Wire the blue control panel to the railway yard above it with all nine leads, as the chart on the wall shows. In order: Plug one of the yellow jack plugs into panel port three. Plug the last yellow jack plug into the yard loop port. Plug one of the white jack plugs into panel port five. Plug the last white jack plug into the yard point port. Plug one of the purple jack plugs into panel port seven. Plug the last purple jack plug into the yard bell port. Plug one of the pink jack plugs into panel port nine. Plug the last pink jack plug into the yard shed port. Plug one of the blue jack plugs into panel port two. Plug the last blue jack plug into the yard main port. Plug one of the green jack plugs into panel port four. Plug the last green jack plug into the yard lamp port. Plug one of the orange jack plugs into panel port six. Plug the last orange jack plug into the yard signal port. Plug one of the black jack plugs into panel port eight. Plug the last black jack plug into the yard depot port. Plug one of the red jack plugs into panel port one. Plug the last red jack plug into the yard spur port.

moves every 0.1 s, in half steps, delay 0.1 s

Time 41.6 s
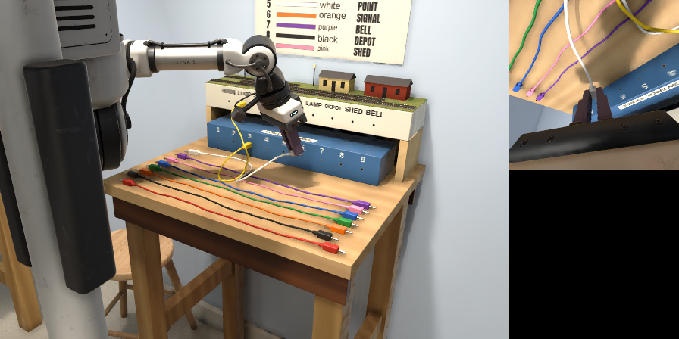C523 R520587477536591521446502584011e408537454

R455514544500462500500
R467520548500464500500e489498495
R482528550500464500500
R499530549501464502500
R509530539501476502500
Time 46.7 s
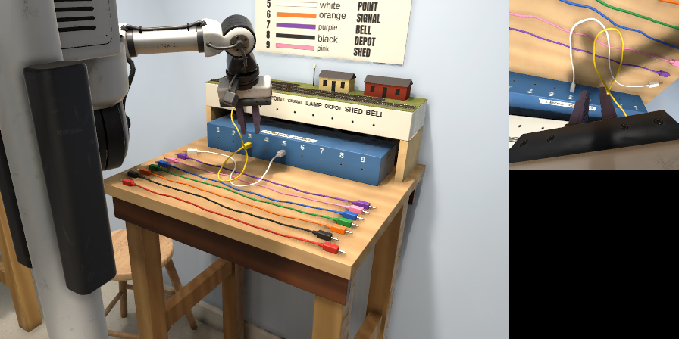C523 R496580490512594532401510506020e401531450

R459496532492460496500
R460498531491462497500
R461498532491462497500
R463498531493462497500e499496498
R463498531493462497500e495494496
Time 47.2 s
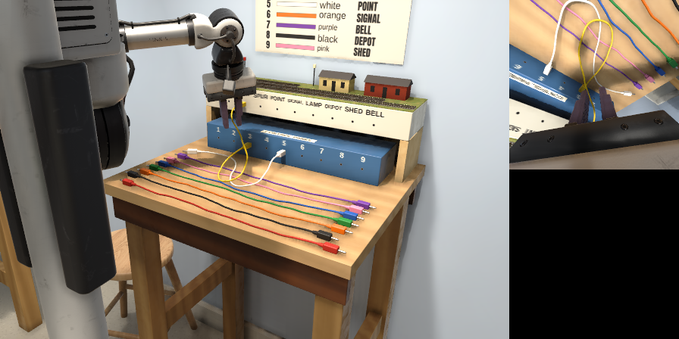C523 R484579499504597526407513466020e399531449

R461496532492462496500e495494496
R460498531492462496500
R460498531491462497500
R463498531491462497500
R463498531492462496500
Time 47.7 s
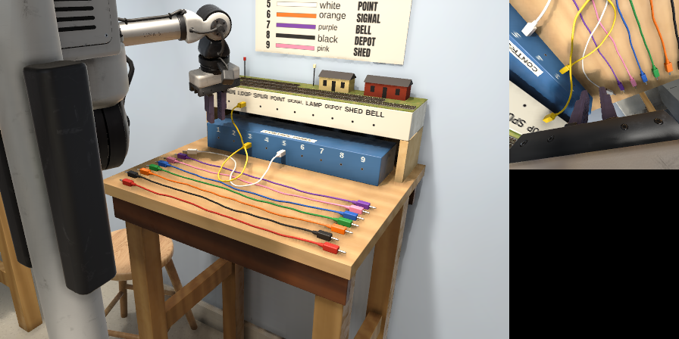C523 R474578508499598518425511435020e398530449

R463502531492462496500
R462504530492462496500e504498502
R465510530493462497500
R465514530493462497500
R470524524492462496500
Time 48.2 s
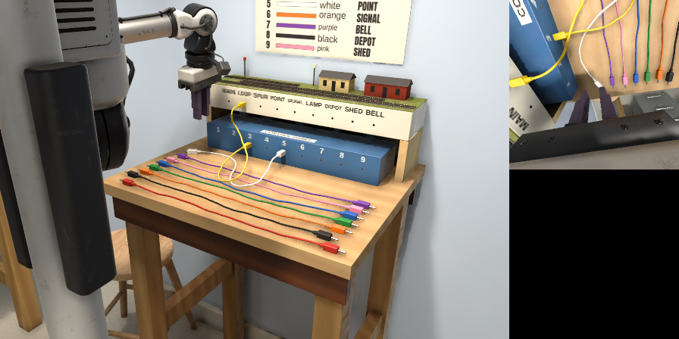C523 R464580516498599510453508412020e399532449

R475534521492462496500
R483542514491462497500
R488546508491464497500
R495544503493470497500e505518504
R498540501497478499500
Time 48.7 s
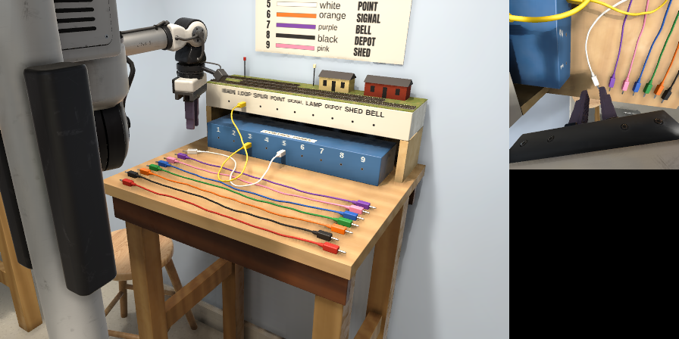C523 R459588520499600501483501401020e401537451

R498524501500490500500
hold
hold
hold
hold
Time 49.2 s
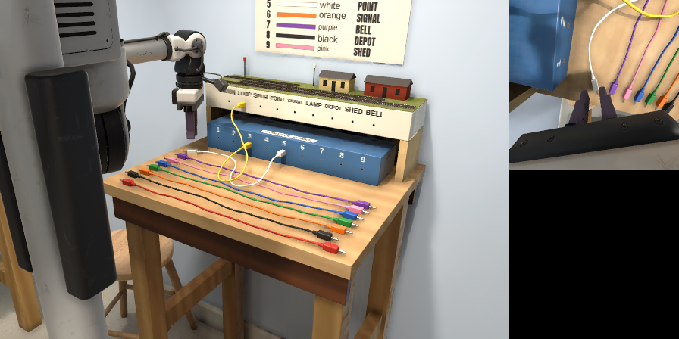C523 R459594520500600500493500400020e401539451

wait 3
R499516498
R501532497500498500500
R501540497499498498500
R499540498
R497534499
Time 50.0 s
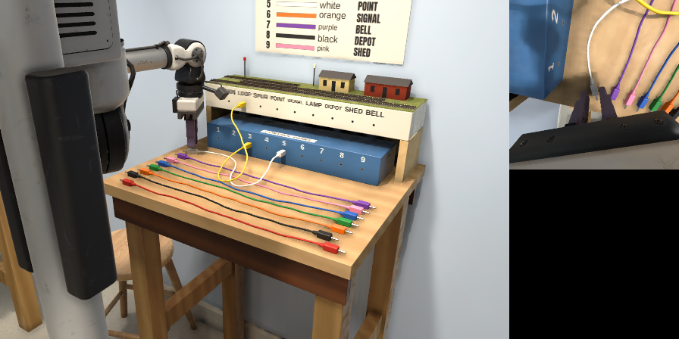C523 R459600520500600500494500400020e400543451

R500526500
R500514500
hold
R500500500
R500500500500500500480
hold
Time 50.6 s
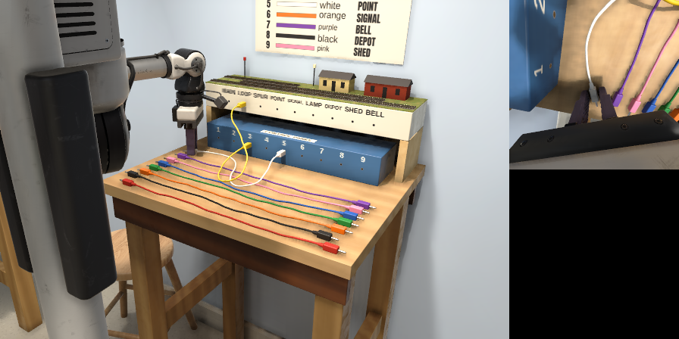C523 R459605520500600500494500400020e400546450

hold
hold
hold
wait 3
R501474497500504500500e498480501
R499448496500510500500e496468498
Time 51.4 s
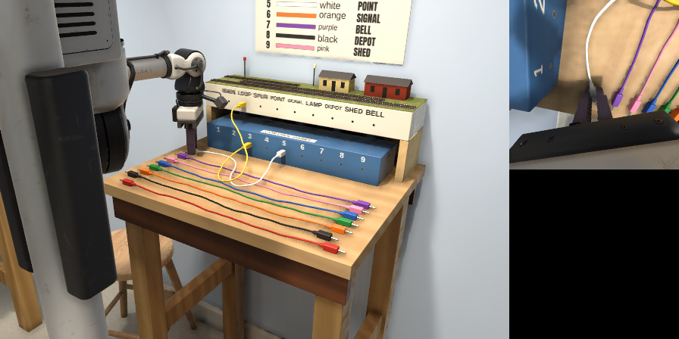C523 R459605520500600499493499400011e400545450

R499442496500522500500e495470496
R502454496500532500500e498474497
R508458495500538500500e503478501
R513458491500540500500
R518458491500538500500
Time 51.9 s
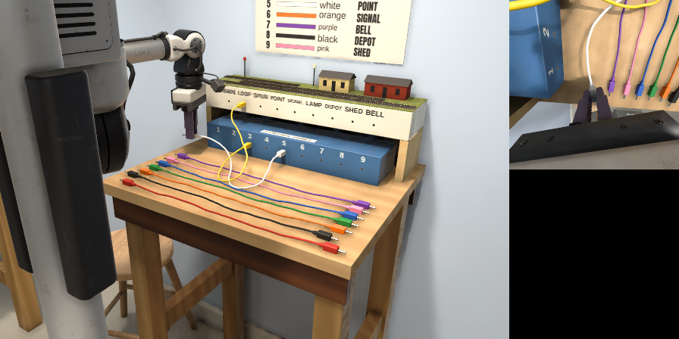C523 R459593518501600500472500404011e399539450

R521466489498538501500
R526468488498538501500
R530472487500538500500
R532474486500538500500e512484504
R533478485500538500500e512484504
